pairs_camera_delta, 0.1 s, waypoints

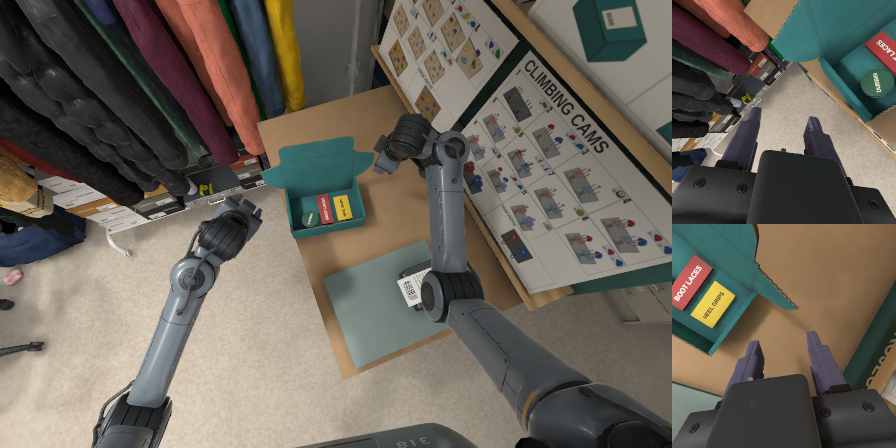R 131 -176 750, -9 0 100, 48 -88 4, 50. L -232 -44 707, -8 -35 93, 75 59 29, 50. Base. Head -9 69. Camera 856, 0 -36 -93

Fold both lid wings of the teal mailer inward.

R: position x=+0 y=-18 z=-4 rotation rx=+1.0 ry=-2.9 rz=-17.1 | L: position x=+0 y=-32 z=+2 rotation rx=-3.0 ry=-0.2 rz=+11.9 | base forward=+0 left=+0 turn_left=+0.0 | head pan=+0.0 tilt=-0.1
